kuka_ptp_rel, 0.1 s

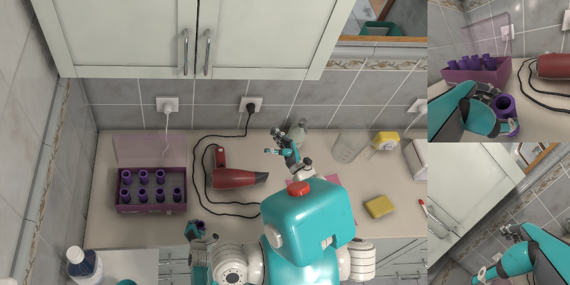R joints 38 -13 -22 141 2 -86 102, 327 24 469, 42 90 13, 91 -42 -9, 63, tips 10 -8 81, 14 69 82, 3 70 83, -8 70 80, -19 69 68. L joints -34 11 5 110 -3 -13 70, 254 194 57, 57 -43 -70, -70 -70 -14, 31, tips 10 -7 82, 14 -48 83, 3 -49 83, -8 -44 80, -19 -46 72. Torso joints 509. Camera -184 269 1232, 55 -10 -83, -6 -99 8

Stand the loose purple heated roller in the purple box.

L: PTP_REL {A1 1.85, A2 -0.06, A3 0.88, A4 3.49, A5 0.32, A6 -6.02, A7 0.09}
L: GRIP(15.0)
L: SET_thumb({thumb_x -0.1, thumb_y -5.5, thumb_z -0.5})
L: SET_middle({middle_x 0.0, middle_y 1.4, middle_z -0.4})
